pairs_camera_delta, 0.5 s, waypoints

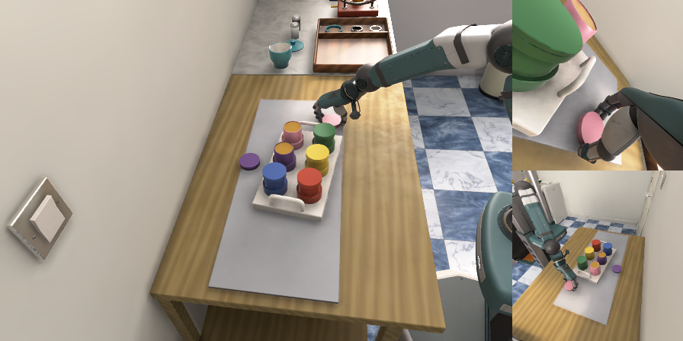R 244 -165 1211, 22 51 83, -86 -31 41, 59, tips 15 10 124, 21 83 125, 4 84 125. Base. Camera 806, -10 -69 -72

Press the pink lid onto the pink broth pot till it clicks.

position x=-3 y=-10 z=-13 rotation rx=-0.1 ry=-0.1 rz=+0.0 grip=-17 thumb thumb_x=+0 thumb_y=+17 thumb_z=-1 index index_x=+0 index_y=-12 index_z=-1 middle middle_x=+0 middle_y=-6 middle_z=-1 | base forward=+0 left=+0 turn_left=+0.0
